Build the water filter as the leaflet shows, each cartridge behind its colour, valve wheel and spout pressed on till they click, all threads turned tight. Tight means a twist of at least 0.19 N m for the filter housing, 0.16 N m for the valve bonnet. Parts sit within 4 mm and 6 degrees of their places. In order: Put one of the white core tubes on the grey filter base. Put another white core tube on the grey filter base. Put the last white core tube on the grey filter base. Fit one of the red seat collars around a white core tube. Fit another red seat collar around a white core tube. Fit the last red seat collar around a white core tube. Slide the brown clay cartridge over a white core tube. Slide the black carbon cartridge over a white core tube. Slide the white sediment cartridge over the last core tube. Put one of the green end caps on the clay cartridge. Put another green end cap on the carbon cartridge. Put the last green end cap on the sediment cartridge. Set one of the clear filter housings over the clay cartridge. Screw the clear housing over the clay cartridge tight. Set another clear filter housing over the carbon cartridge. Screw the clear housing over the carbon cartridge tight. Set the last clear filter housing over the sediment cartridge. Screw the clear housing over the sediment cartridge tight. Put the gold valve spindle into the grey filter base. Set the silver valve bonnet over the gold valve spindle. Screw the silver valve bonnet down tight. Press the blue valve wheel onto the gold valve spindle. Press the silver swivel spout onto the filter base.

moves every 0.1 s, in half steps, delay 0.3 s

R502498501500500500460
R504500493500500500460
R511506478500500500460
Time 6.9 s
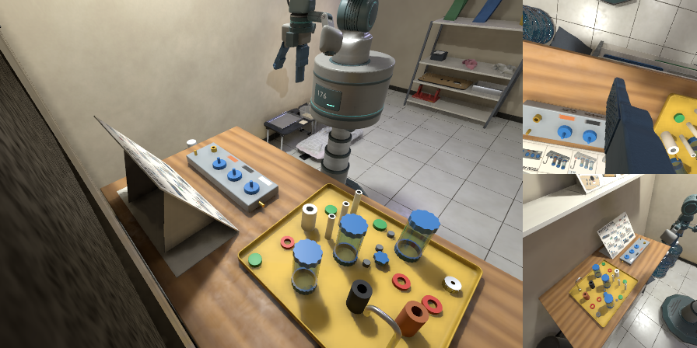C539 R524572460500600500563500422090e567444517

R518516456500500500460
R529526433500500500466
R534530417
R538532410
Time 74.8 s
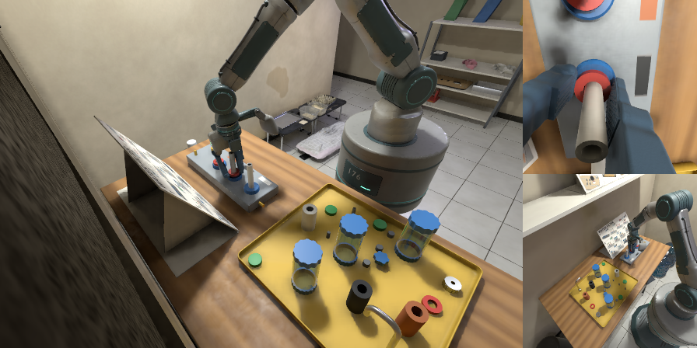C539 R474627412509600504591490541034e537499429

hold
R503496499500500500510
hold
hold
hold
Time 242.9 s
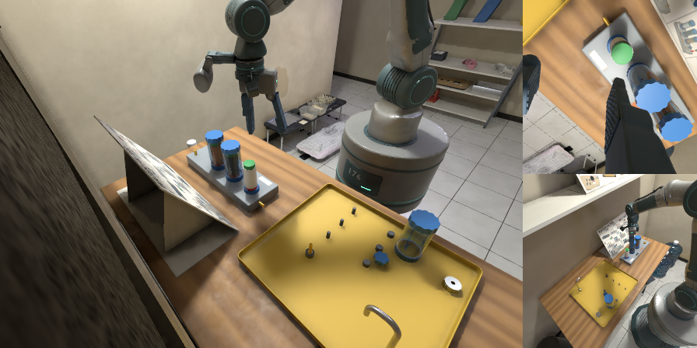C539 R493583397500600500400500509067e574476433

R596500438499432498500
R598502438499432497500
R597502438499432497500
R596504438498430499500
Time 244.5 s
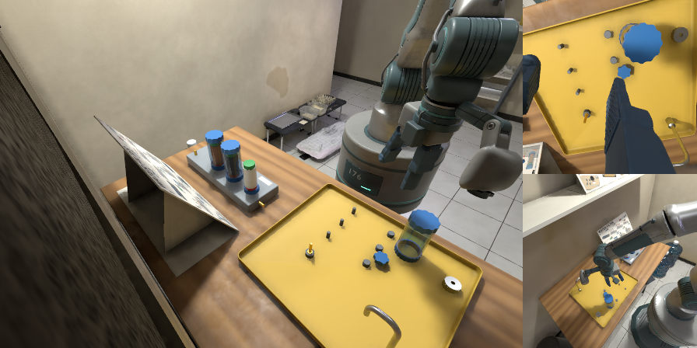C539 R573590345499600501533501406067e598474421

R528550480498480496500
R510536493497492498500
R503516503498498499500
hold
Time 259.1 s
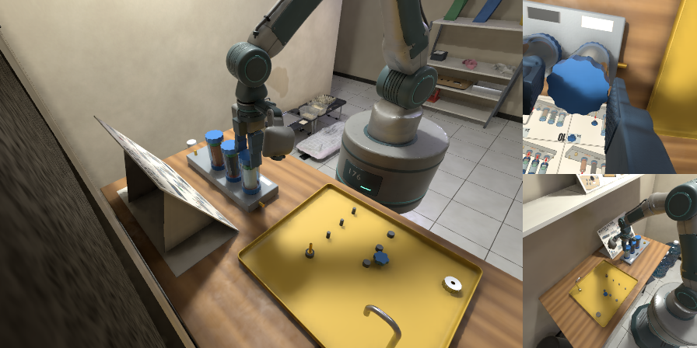C539 R490602390499600500573500431063e561483426

R499498533502380498500
R494498532502380498500
R487498530502380500500
R482496524500380500500
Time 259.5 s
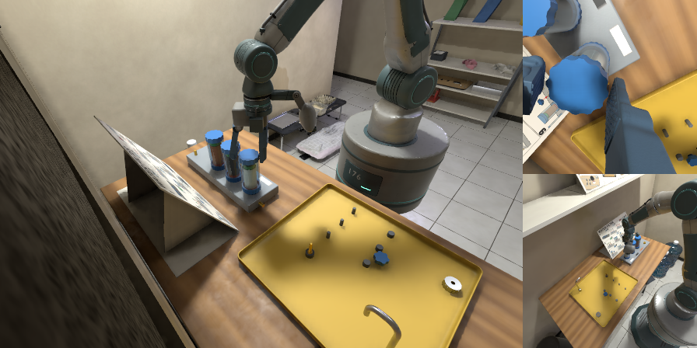C539 R492602396500600499599501512063e563482429

R475496519500380500500
R472498513501384502500
R479498506501404502500
R486498502501432502500
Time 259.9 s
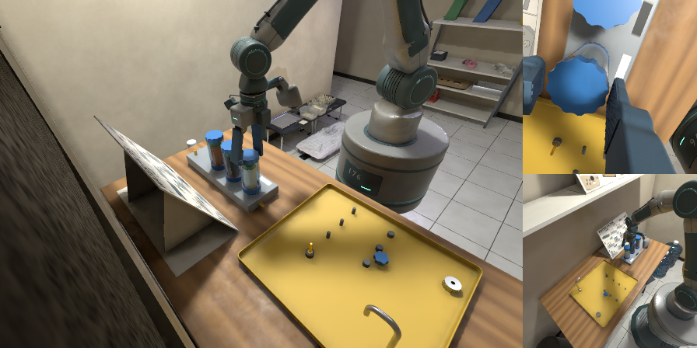C539 R488602402501600499555500584063e560482430

R494496501500464502500
R500498500
hold
hold
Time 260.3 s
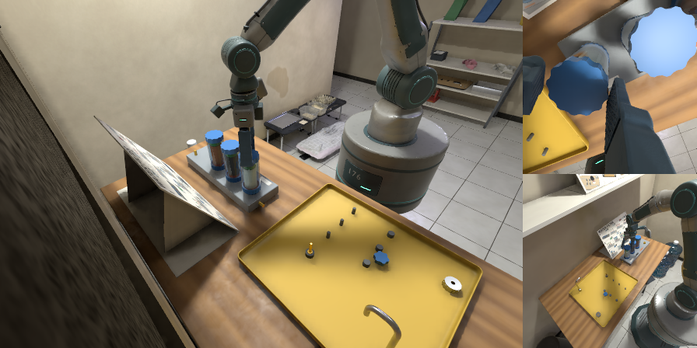C539 R484602403500600499496501600063e558484430

R502496496500500500482
R502496494
R502498494
R504498498500506500500
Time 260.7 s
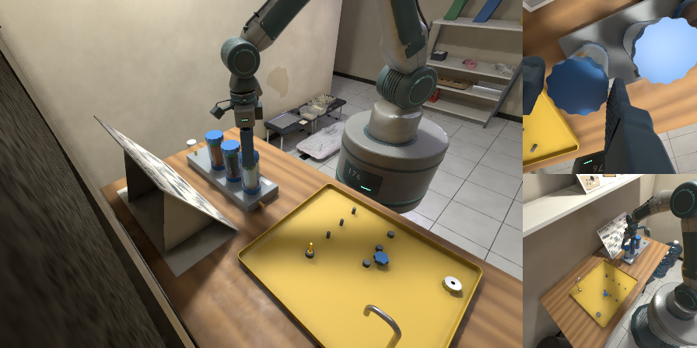C539 R483602403500600500494500600063e558484430

R508498501500526500500
R514498499500552500500
R522498496500584500500
R527498491500608500500
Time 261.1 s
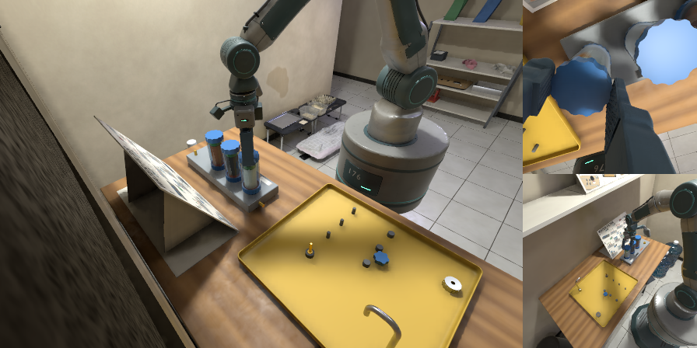C539 R484602402500600500497500600054e558483430

R527498486500618500500
R523498480500620500500
R519498476499620498500
R514498473498620499500
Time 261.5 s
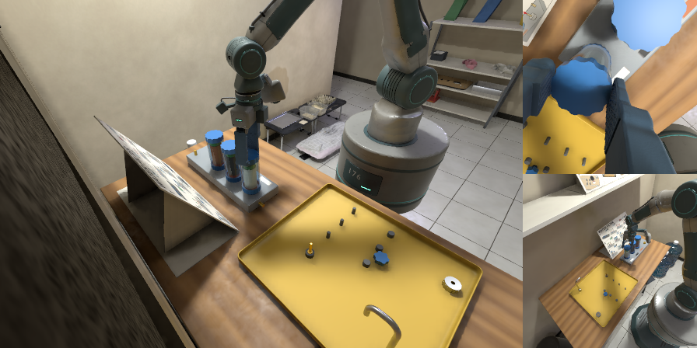C539 R488602401500600500558500582054e561482430

R507498470498620499500
R501498472496620499500
R495498472496620502500
R489498474497620503500
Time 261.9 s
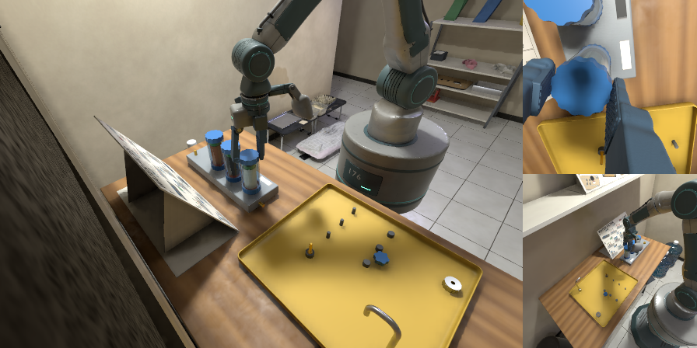C539 R491602396500600501600500508054e562482427

R482498478497620504500
R478498482498620504500
R476498489499620504500
R474498494500620504500
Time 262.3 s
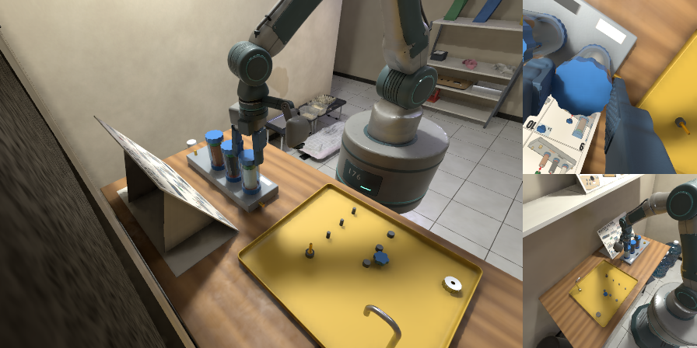C539 R489602390501600501570500428054e559484425

R473498500501620504500
R474498506502620504500
R476498513503620504500
R480498518503620503500
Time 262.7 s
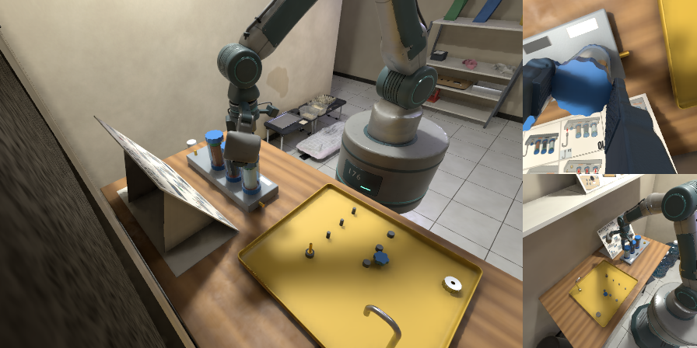C539 R484602388502600499490500401054e555487424

R484498522504620502500
R489498525504620501500
R497498528502620501500
R502498530502620501500
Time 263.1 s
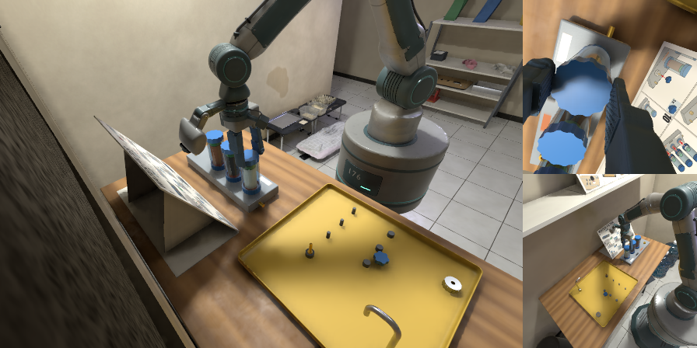C539 R479602391501600499417500444054e553488425

R508498528502620500500
R514498526502616500500
R516498519502596499500
R513498513502572499500
